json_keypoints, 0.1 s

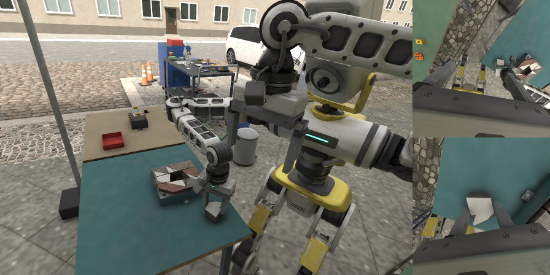R 317 -181 47, 0 -1 -100, 27 -96 1, 52. L 403 -26 373, 0 0 -100, 0 -100 0, 110. Base. Camera 721 123 582, -66 -58 -48, -68 73 5
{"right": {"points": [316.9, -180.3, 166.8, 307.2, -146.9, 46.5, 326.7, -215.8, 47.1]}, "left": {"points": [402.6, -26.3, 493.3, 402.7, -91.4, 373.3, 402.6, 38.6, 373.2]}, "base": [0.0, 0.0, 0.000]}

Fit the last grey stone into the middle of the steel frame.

{"right": {"points": [316.9, -180.3, 174.8, 308.6, -151.8, 54.5, 325.3, -211.0, 55.1]}, "base": [-0.1, 0.0, 0.000]}
